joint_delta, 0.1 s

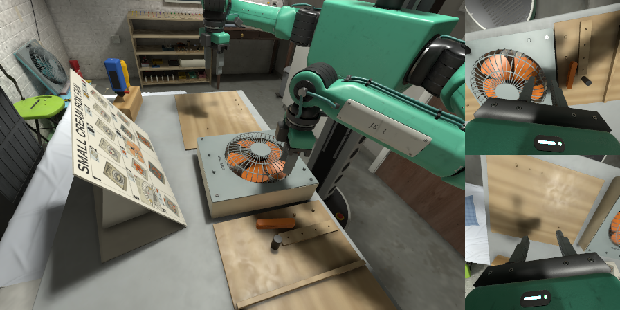R joints 92 69 -78 124 -82 101 -128, 454 -327 1016, 0 0 -100, -8 100 0, 58. L joints 83 37 -81 113 86 -97 37, 514 124 935, 0 0 -100, 62 78 0, 34. Torso joints 583. Base. Camera 882 344 1302, -48 -57 -66, -81 59 8

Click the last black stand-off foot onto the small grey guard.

R499500499500499499500500 L502531499442497507437500 T501 B500500500
